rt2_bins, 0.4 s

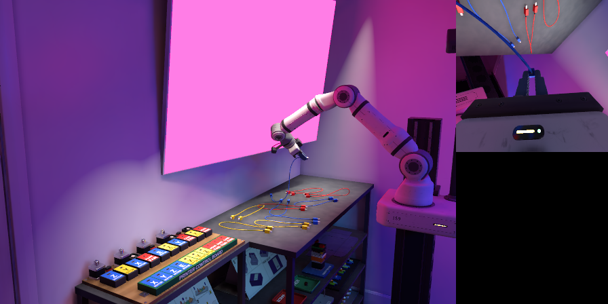R -118 -549 256, -70 34 -63, -68 -57 46, 11. Base. Camera 1879 200 654, -84 -51 -18, -52 86 0

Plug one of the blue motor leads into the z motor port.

0 147 122 198 90 126 93 255 128 128 128
